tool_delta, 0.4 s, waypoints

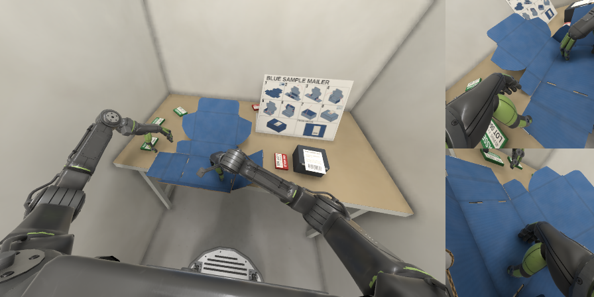R -24 568 366, 0 100 1, -40 -1 91, 70, tips 15 4 124, 21 90 125, 4 88 125, -13 90 122, -28 92 108. L -280 510 471, 24 96 -11, -69 9 -72, 69, tips 15 -6 124, 21 -90 125, 4 -91 125, -12 -90 122, -28 -92 108. Base. Head 7 49. Camera 584, 0 75 66, 100 0 0

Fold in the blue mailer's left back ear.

R500497517502500500500t503507501i500500500m501513502r500500500l500500500 L474477536497512481501t500502500i500500500m500501500r500500500l500500500 B500500500
